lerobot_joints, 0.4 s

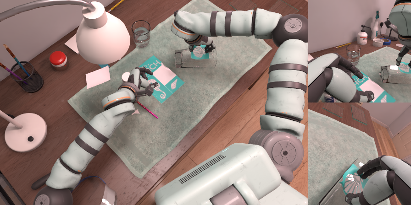R joints 122 85 -114 98 -128 118 -59, 525 -437 850, 17 4 -98, -58 -80 -13, 46, tips 13 18 105, 18 76 106, 3 76 105. L joints 96 25 -60 92 74 -55 99, 528 -205 915, -28 -69 -67, -93 37 0, 18, tips 13 -18 104, 13 -61 105, 5 -36 62. Torso joints 113. Camera 236 84 1658, 28 -29 -92, -71 -71 0
{"right_j1.pos": 122.4, "right_j2.pos": 85.3, "right_j3.pos": -114.0, "right_j4.pos": 98.2, "right_j5.pos": -127.7, "right_j6.pos": 117.6, "right_j7.pos": -58.6, "right_grip.pos": 56, "right_thumb_x.pos": 12.8, "right_thumb_y.pos": 18.1, "right_thumb_z.pos": 104.6, "right_index_x.pos": 17.5, "right_index_y.pos": 76.4, "right_index_z.pos": 105.6, "right_middle_x.pos": 2.9, "right_middle_y.pos": 76.0, "right_middle_z.pos": 105.0, "left_j1.pos": 95.7, "left_j2.pos": 25.2, "left_j3.pos": -60.1, "left_j4.pos": 91.8, "left_j5.pos": 74.3, "left_j6.pos": -54.6, "left_j7.pos": 99.1, "left_grip.pos": 23, "left_thumb_x.pos": 12.8, "left_thumb_y.pos": -17.8, "left_thumb_z.pos": 104.3, "left_index_x.pos": 12.8, "left_index_y.pos": -60.9, "left_index_z.pos": 105.3, "left_middle_x.pos": 4.8, "left_middle_y.pos": -36.3, "left_middle_z.pos": 61.8, "t1.pos": 112.5}

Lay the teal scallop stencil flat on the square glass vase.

{"right_j1.pos": 120.5, "right_j2.pos": 91.4, "right_j3.pos": -109.6, "right_j4.pos": 100.7, "right_j5.pos": -123.5, "right_j6.pos": 110.6, "right_j7.pos": -56.3, "right_grip.pos": 58, "right_thumb_x.pos": 12.2, "right_thumb_y.pos": 17.3, "right_thumb_z.pos": 104.4, "right_index_x.pos": 17.5, "right_index_y.pos": 76.3, "right_index_z.pos": 105.6, "right_middle_x.pos": 4.7, "right_middle_y.pos": 77.9, "right_middle_z.pos": 105.4, "left_j1.pos": 95.8, "left_j2.pos": 25.2, "left_j3.pos": -60.1, "left_j4.pos": 91.6, "left_j5.pos": 74.4, "left_j6.pos": -54.5, "left_j7.pos": 99.0, "left_grip.pos": 23, "left_thumb_x.pos": 13.0, "left_thumb_y.pos": -18.0, "left_thumb_z.pos": 104.9, "left_index_x.pos": 12.7, "left_index_y.pos": -60.4, "left_index_z.pos": 105.9, "left_middle_x.pos": 4.8, "left_middle_y.pos": -36.7, "left_middle_z.pos": 61.5, "t1.pos": 112.4}
